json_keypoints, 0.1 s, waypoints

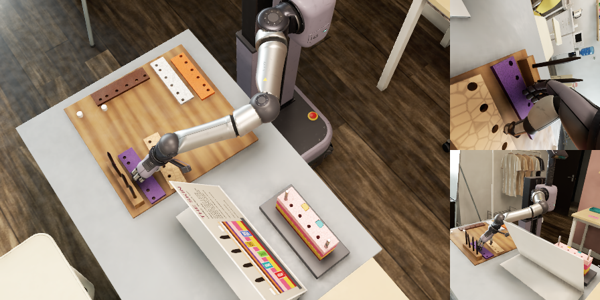R 143 -696 35, -34 13 -93, 1 -99 -14, 64, tips 13 1 104, 18 77 105, 3 77 105, -10 78 102. Base. Camera 865 -874 1576, -37 24 -90, 58 81 -2
{"arm": {"points": [184.0, -712.0, 146.9, 142.5, -654.6, 41.4, 143.3, -737.9, 29.3], "thumb": [12.8, 0.6, 104.5], "index": [17.9, 77.5, 105.5], "middle": [3.3, 77.2, 105.3], "ring": [-10.2, 78.5, 101.8]}, "base": [0.0, 0.0, 0.000]}

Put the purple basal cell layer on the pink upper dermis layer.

{"arm": {"points": [164.7, -700.5, 142.8, 123.5, -643.7, 36.8, 124.5, -726.6, 25.0], "thumb": [11.9, -0.8, 104.4], "index": [17.9, 77.0, 105.0], "middle": [2.9, 77.2, 105.0], "ring": [-10.2, 78.3, 101.8]}, "base": [-0.1, 0.3, 0.000]}
